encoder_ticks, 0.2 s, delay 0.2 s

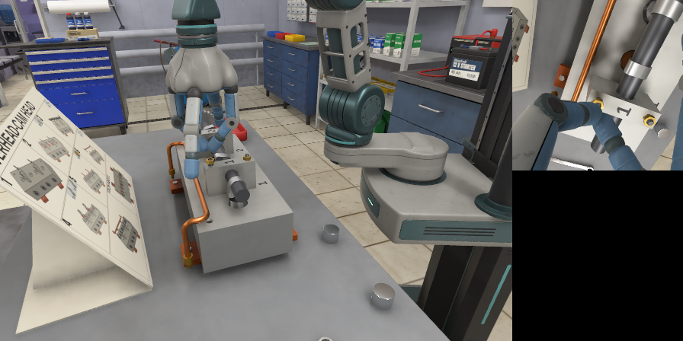R joints 1 -41 11 83 -1 86 -138, 512 238 200, 0 0 -100, -100 2 0, 0, tips 0 -8 156, 106 0 152, 0 7 156, -106 0 152. Torso joints 544. Base. Camera 386 738 413, 8 -88 -47, -100 -8 -3
2061,1581,2174,2993,2036,3024,479,0,0,-8,156,106,0,152,0,7,156,-106,0,152,544,0,0,2048

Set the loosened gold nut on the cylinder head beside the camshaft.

2061,1581,2174,2993,2036,3024,479,30,0,-25,157,124,0,138,0,25,157,-125,0,138,544,0,0,2048
